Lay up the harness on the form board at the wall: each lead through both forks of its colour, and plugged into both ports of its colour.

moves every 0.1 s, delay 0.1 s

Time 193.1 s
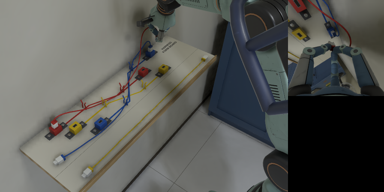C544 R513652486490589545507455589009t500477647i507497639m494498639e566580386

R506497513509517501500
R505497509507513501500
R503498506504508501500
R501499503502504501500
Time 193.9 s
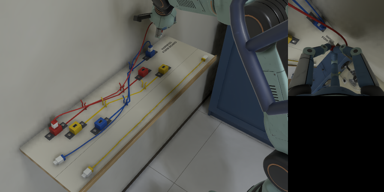C544 R516651492502582557529445578009t500477647i507497639m494498639e564581386

R497501482514501500500
R496502475519501499500
R494504469521498497500
R492506466521494495500
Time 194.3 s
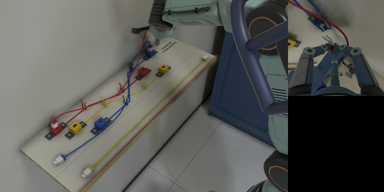C544 R515651484503567575528428563009t500477647i507497639m494498639e566577378

R491506466516489490500
R490506468509486485500
R490507469504483481500
R490507471500481479500
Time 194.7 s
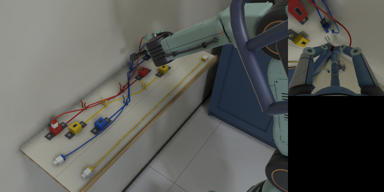C544 R511654469498550587504414550009t500477647i507497639m494498639e569574371

R490508477495481481500
R490508484490481484500
R491507492485481489500
R492505498482483494500
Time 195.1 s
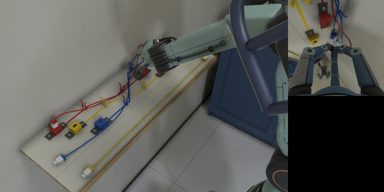C544 R507658460488560579466423554009t500477647i507497639m494498639e573573367

R492505502483484497500
R491505503484484498500
R492504503485485499500
R493505503485485501500
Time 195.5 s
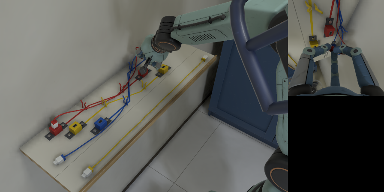C544 R503660460475578558450439561009t500477647i507497639m494498639e574572368

R492505504485484502500
R493504503489486502500
R494503501493490502500
R497502500496495501500
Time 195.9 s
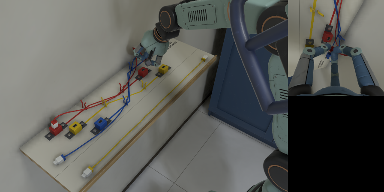C544 R499662461463586536439448560009t500477647i507497639m494498639e571574373

hold
hold
R500500499
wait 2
R500500500497496500500
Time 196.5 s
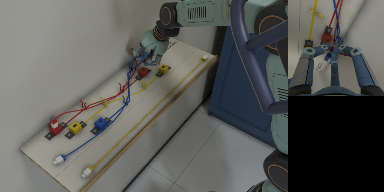C544 R499662461462586533438449559009t500477647i507497639m494498639e570575375

R500500501493492499500
R500500502489487499500
R500500502486483501500
R500500502485481502500
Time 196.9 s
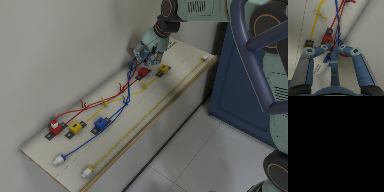C544 R499662461459589520430456556009t500477647i507497639m494498639e569577379

R500500502485481503500
R500501502485481505500
R500502502486481506500
R500503502486481508500
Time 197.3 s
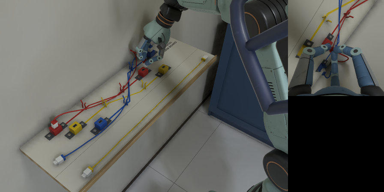C544 R498662460454588488418463543009t500477647i507497639m494498639e565584393

R500503501486483509500
R500502501488487507500
R500502501492491505500
R500501500496495503500
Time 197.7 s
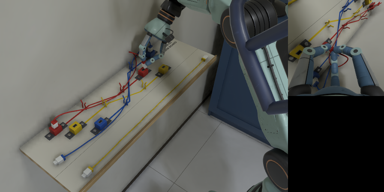C544 R498662460451577459413460529009t500477647i507497639m494498639e562595408

hold
R500500499
hold
hold
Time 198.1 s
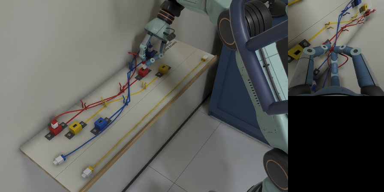C544 R498663460451574454413459527009t500477647i507497639m494498639e562598410

hold
R499501502499496504500
R499502503498491507500
R500504504498489508500
R500503503498490508500
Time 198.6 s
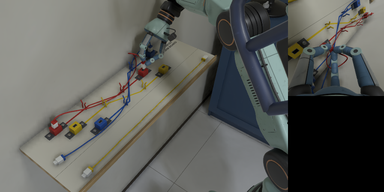C544 R498663461450571450414455522009t500477647i507497639m494498639e562601413

R500502501499494506500
hold
hold
hold
